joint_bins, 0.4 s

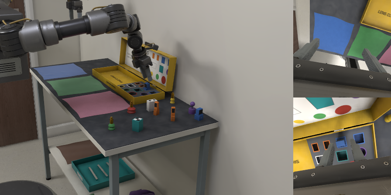R joints 103 18 -115 75 -63 0 150, 693 -194 889, 34 -1 -94, -3 -100 0, 40. L joints 139 30 -134 91 -74 41 140, 541 330 1092, 0 0 -100, 0 -100 0, 110. Torso joints 661. Base. Camera -215 -1605 1436, 50 78 -36, 85 -53 2

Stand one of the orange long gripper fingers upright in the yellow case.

135 165 129 161 131 125 102 86 128 128 128 128 128 128 128 255 128 128 128 128
